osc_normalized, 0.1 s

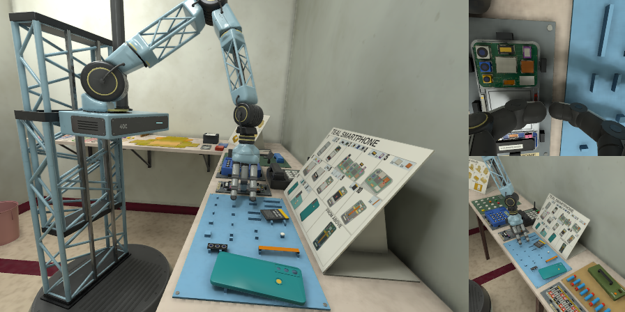R 587 65 10, 3 -11 -99, 21 -97 11, 2, tips 0 -13 155, 30 125 157, 0 13 160, -30 124 157. Camera 740 -684 314, -25 94 -22, 96 27 6

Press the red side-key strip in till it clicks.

[0.005, -0.005, 0.040, 0.000, 0.000, 0.000, 0.71, 0.000, -0.031, 0.002, 0.000, 0.000, 0.000, 0.000, 0.023, 0.000, 0.000, 0.000, 0.000]
